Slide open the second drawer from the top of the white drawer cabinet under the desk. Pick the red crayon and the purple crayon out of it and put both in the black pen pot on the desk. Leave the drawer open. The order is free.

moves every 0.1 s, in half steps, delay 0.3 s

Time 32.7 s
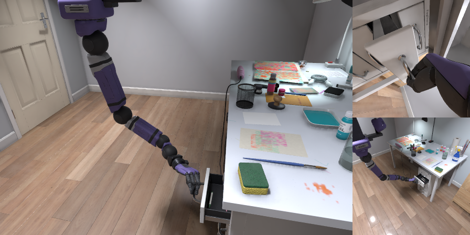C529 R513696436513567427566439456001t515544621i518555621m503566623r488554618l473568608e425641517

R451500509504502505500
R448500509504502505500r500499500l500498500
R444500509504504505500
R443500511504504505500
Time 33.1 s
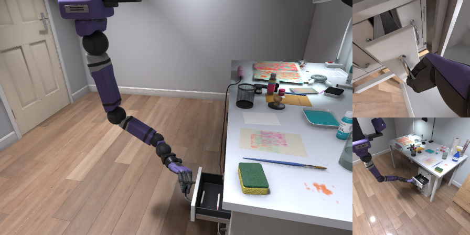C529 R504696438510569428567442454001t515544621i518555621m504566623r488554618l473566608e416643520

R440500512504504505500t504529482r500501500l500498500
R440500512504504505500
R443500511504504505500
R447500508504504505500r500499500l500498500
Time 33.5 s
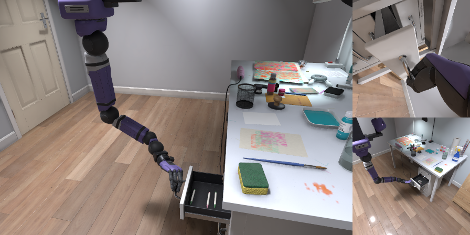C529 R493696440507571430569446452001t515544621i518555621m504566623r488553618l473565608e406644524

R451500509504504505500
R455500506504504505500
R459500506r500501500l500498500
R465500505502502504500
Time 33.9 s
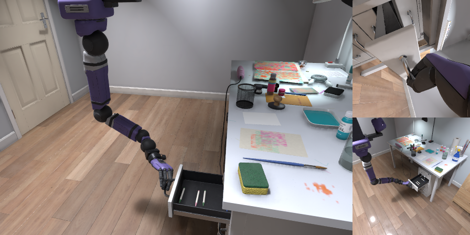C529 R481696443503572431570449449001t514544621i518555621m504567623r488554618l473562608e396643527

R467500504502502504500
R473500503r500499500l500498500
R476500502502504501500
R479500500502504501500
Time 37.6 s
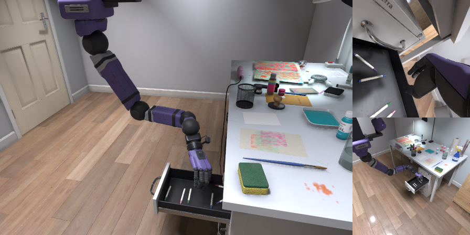C529 R520673424486596474545483412025t515527622i521568623m504568623r487568619l472570608e451629505

R500510500e500510500
R500526500e500526500
R497540501e500540500
R497540501e500544500
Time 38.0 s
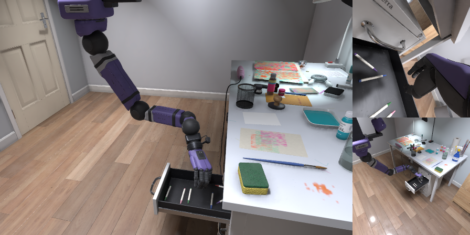C529 R520673424486596474545483413025t515527622i521568623m504568623r487568619l472570608e451629505

R500532500e500534500
Re503516499
hold
R500500500
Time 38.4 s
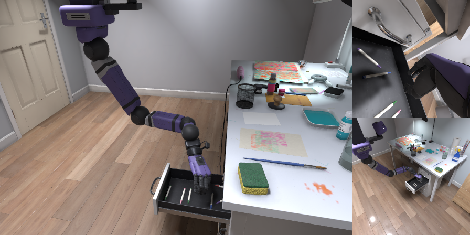C529 R519681424486596474545483413025t515527622i521568623m504568623r487568619l472570608e451636505

hold
hold
hold
Rt500497501i500504501m500498499
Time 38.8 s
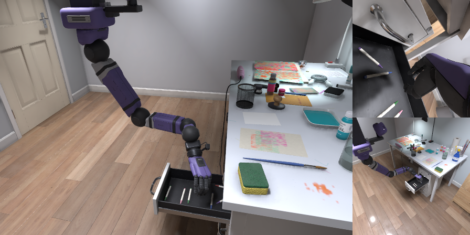C529 R520682424486596474545483413025t515527622i521568623m504568623r487568619l472570608e451638505

Rt500487502i499516500m500487493r500492497l501496500
Rt500475502i496527498m501481485r501480487l504482495
Rt501472500i495529495m502475474r503469472l508468481
Rt500476498i496520495m502484475r503475468l508472472
Rt500485497m501490484r502485477l505482473
Rm501495493l502494482
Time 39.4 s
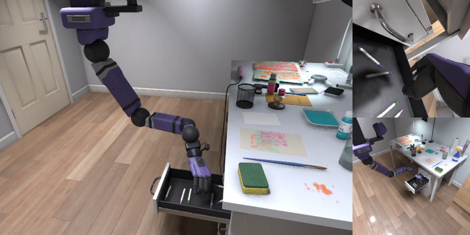C529 R520682424486596474545483413039t515515624i519583623m504556616r487559615l474563607e451638505

Rt500497499m500497494r501499497l502497489
Rt500503500i500497501r501499494l502499494
R506506501501500498500t500512500i499489503
R512514503504502493500t500513500
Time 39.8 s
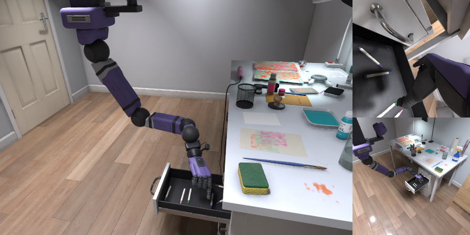C529 R520682424486596474545483413064t515491622i516603619m506538592r491533584l480534577e451638505

R523526504508504486500t500510498i500490501
R531536506513504482500t500510492i500490493
R537544508519506479500t500511486i501487483
R542548508522508478500t501511487i501489485
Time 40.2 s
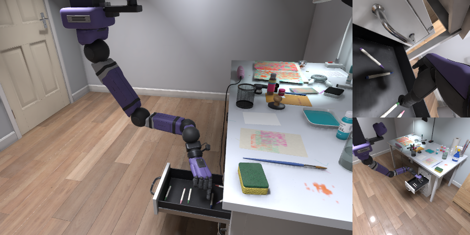C529 R521684425488596475544483412050t515500622i515595621m506536587r492532579l482532571e451638505

R543548506523510481500t502511490i502490490
R538542506522512483500t502511494i502490497
R529530505519510488500t501511497i501490499
R517520503513506494500t500511499i501489500
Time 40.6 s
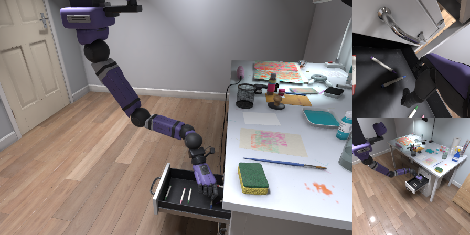C529 R529693427501599488538488408028t516514610i516579608m506536587r492532578l482532571e451637502

R507510500506502497500t500503499i501496499m500500499r500499498l500500499
Rt500497500i500498500m501500500r500499500l501500500
R499500502t500499500i500498500m500500501l500500501
Rt500502500m500500501l500500501
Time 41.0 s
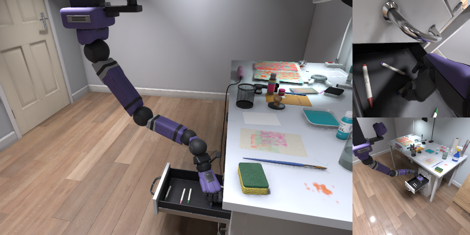C529 R536700428509600501531498405009t517527604i518568605m506536587r492532578l482532571e455633498

Rt500504500
Rt500502499i500497498m500500499r500500499
R505502499t500502500i500500499
R518508497500502500500t501503499i501496498r500500498l501500499
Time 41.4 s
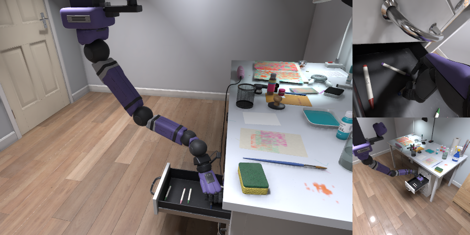C529 R536700428510599502530498405007t517528604i518564605m506536587r492531579l482532571e455633498

R527514493500504500500t501508497i501492496m500498496r500499496l501499497
R529518494500504500500t500501501i500501501m500500501r499500500l500500501
R519520495500504500500
R505520499t500497502l500501502
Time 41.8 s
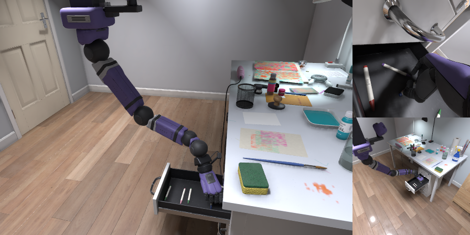C529 R537701428510599501530498405003t517531604i518563604m506536586r492531578l482532570e457631497

R500514500t500498500
hold
Rt500499501
hold
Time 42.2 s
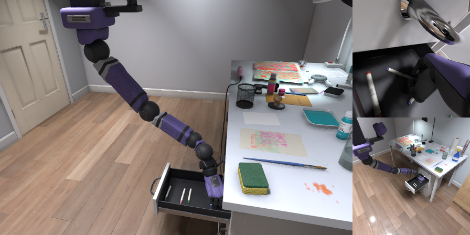C529 R542705427510599501528498404001t517533604i518563605m506536587r491531578l481532571e464625494

Ri499502501
Rt500504501i500496500
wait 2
Rt501503501i501496499
Ri501496499
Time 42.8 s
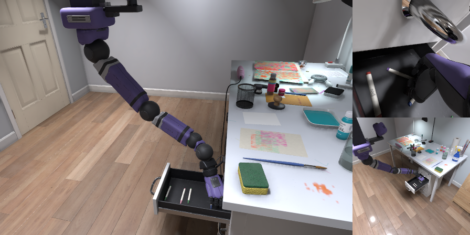C529 R542705427510599501528498404000t517534603i518561604m506536587r491531578l481532571e464624494

Rt500502501i500496499
Rt500499501i500499500
Rt500501500i500498499m500500498r501500498l501500499
Rt501502499i501497498m500498496r501499496l502499496
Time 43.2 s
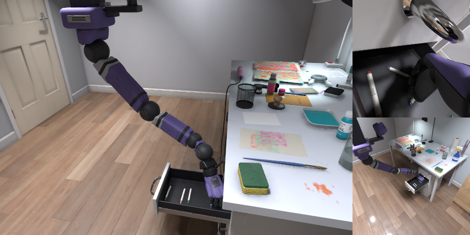C529 R542705427510599501528498404000t517537603i519556603m506536587r491531578l481532571e464624494

Rt501503499i501496497m500498496
R496502500i501496498m500498496r500499496l502499496
R498496499m500498496r500499496l501499496
R496488500m500498496r500499496l501499496
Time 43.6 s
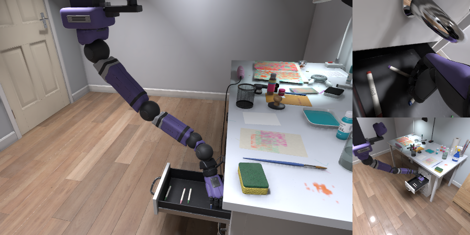C529 R542706427510599501528498404000t518538602i520556603m506535584r492531576l482532568e464624494

R489478503t499504498i500496498m500499496r500499496l501500496
R473472507m500499496r500499496
R446468513m500499496r500499496l501500498
R434468515m500500497r500499496l500500498
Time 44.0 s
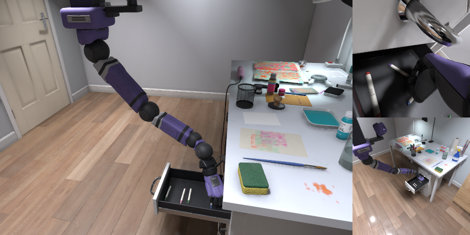C529 R541704427510599501527498404000t518538603i520554603m507533580r492529572l483530563e463625495

R441474514
R463480508m500500498r500500497
R485490503m500500498
hold
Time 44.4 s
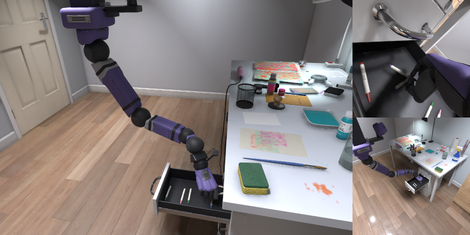C529 R530697430510599501528498404000t518539603i519555603m507532575r492528568l483530559e452636500

hold
hold
hold
R491488504498496496500
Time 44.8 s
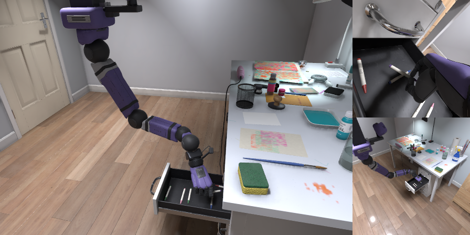C529 R527695430510599501528498404000t517539604i519554603m507532573r492528567l483530559e447639502

R478474506493492492500
R452456511486488488500
R434436517479484485500
R428420521476480486500
R432412521477478489500
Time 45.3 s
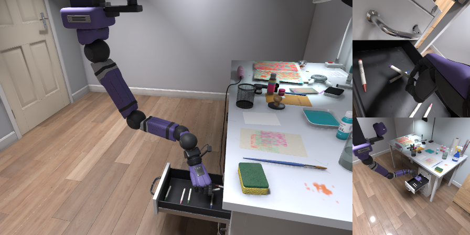C529 R525692431513599499530495405000t517539604i519554603m507532573r492528567l483530559e443642504

R446404517474478492500t500505497i500497499r499501498
R458398517472480493500
R475392515471480495500
R487390515470480496500
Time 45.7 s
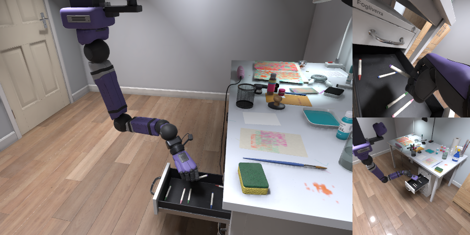C529 R511676434524596486541477412000t517539604i519554603m507532573r492528567l483530559e424650513

R497390512468480495500
R500390512468480495500
R500390512468482495500
R501390510467484497500
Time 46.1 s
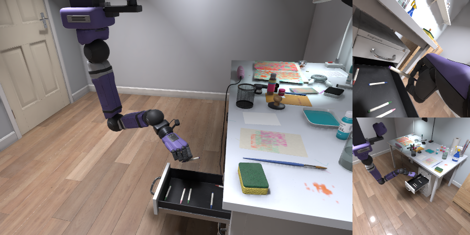C529 R505653437530590470553458426000t517539603i519555603m507532573r492529566l483530559e415652517

R503390511466484499500
R504390514464486498500
R507396516463486500500
R513402521465486501500
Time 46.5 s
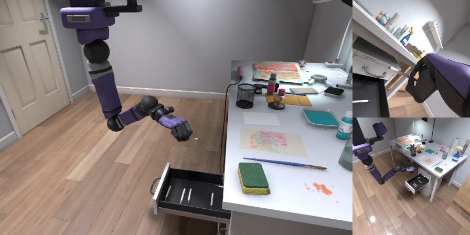C529 R506629439538580454560441446000t517539603i519555603m507532573r492529566l483530559e416652517

R523410525466486503500
R530416529465484505500
R537426533464484507500
R543436537465484508500
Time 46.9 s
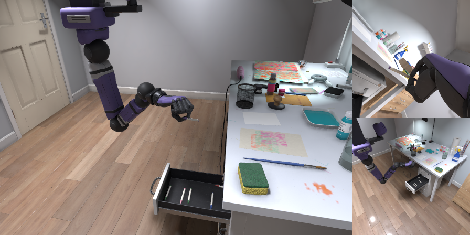C529 R507606442544566439565430470000t517539603i519555603m507532573r492529566l483530559e421651514

R552444542467484509500
R559452546468482511500
R566462550469482514500
R571470553470480515500
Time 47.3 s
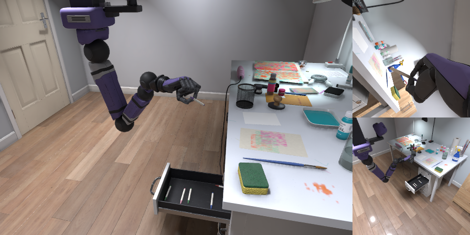C529 R515590448548551429570429497000t517539603i519555603m507532573r492529566l483530559e429648510

R577480559472480516500
R581488559472480516500
R587496565473480519500
R590498564473480519500
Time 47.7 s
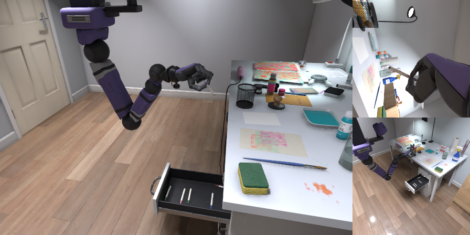C529 R529580458554539425576438522000t517539603i519555603m507532573r492529566l483530559e439644508

R590500564473478519500
R588502563473478519500
R588502563473480519500
R588500563473480519500
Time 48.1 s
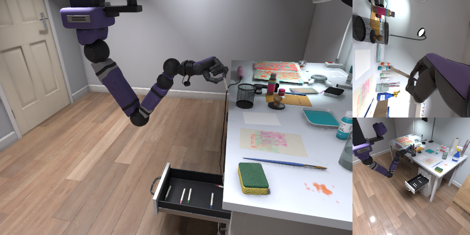C529 R547579471560531426578456544000t517539603i519555603m507532573r492529566l483530559e450639510

R587500562473480519500
R581502556476480518500
R563502543483484513500
R540500528489490507500
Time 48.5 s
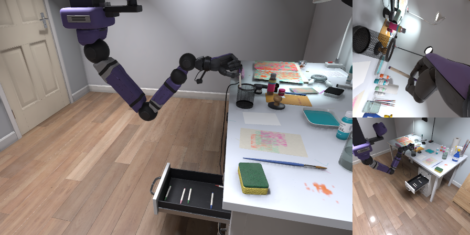C529 R567579485566525430575478563000t517539603i519555603m507532573r492529566l483530559e461632512

R517500514494496503500
R504500505499498502500
hold
hold
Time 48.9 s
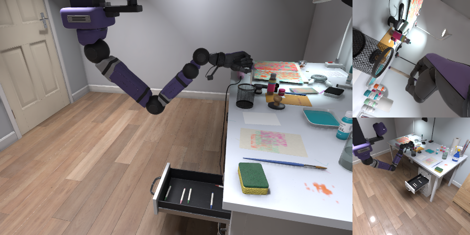C529 R581579494571522434569495572000t517539603i519555603m507532573r492529566l483530559e470625513

R498510499500500504500
R498522496501500510500
R497540494504500516500
R496554491505500524500
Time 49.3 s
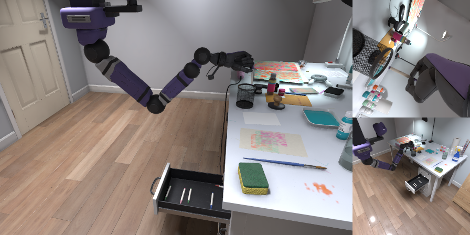C529 R581579495572522434568496573000t517539603i519555603m507532573r492529566l483530559e470624513

R496556491504500525500
R499548495503500523500
R499534497502500517500
R500524500503500511500
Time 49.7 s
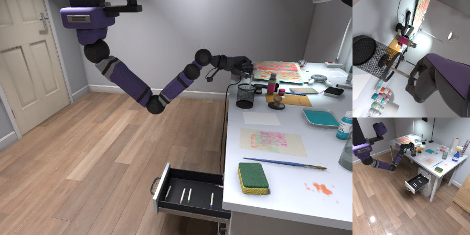C529 R581587494569532435568503573000t517539603i519555603m507532573r492529566l483530559e470624511

R500512500501500505500
hold
hold
hold
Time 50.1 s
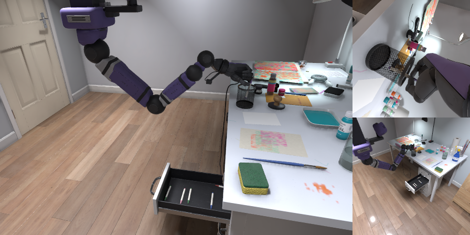C529 R580595493564541435567510573000t517539603i519555603m507532573r492529566l483530559e471623509

hold
R502500501
R501500503
hold
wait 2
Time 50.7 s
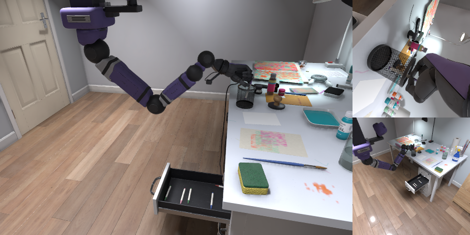C529 R580596493564542435567511573000t517539603i519555603m507532573r492529566l483530559e471623509

Rt500502498i500499499r500500499
Rt501500500i500501500r500501500l501500500
Rt500498500r499500500l499500500
Rt500496502i500503501r500500499l499500500
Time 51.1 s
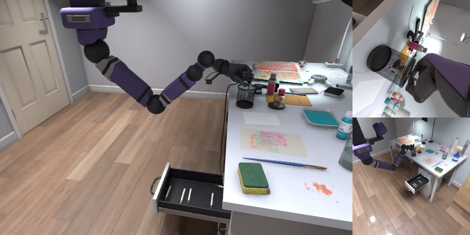C529 R580596493564542435567511573000t517539603i519555603m507532573r492529566l483530559e471623510

Rt500493500i499508501m500501503r500500502l500500502
Rt500493500i498509501r500500505l501501506
Rm500503510r500499506
Rr500500506l500501505
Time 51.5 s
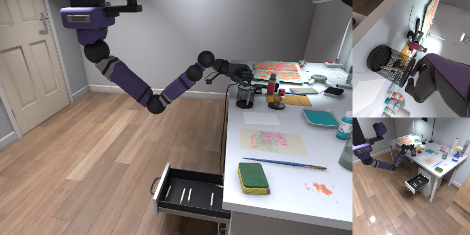C529 R580596493564542435567511573000t517536604i519557604m507532573r492529566l482530558e471623510

Ri500501500m500502507
Rm499501504r500501503l500501502
Rr499502504l500501506
Rm500501502
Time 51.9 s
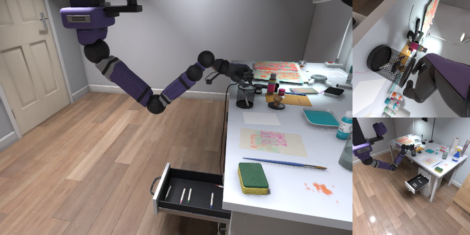C529 R580596493564542435567511573005t517530604i518565605m507535583r492529574l482531565e471623510

Rr500501502l500501502
Rl500500501
Rl500500501
R498492499501500498500t500501500i500499500
